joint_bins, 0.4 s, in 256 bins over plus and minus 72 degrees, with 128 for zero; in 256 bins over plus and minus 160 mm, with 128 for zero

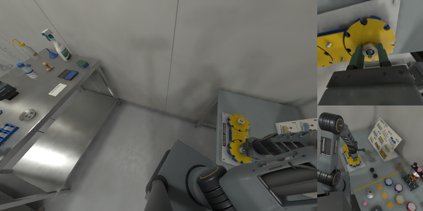R joints 29 25 131 1 24 45, 350 -162 938, 0 1 -100, -97 -26 0, 37. Torso joints 588. Base. Camera -3 204 1600, 43 28 -86, 55 -84 0

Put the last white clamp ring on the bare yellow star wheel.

128 128 128 128 128 128 141 128 128 128 128
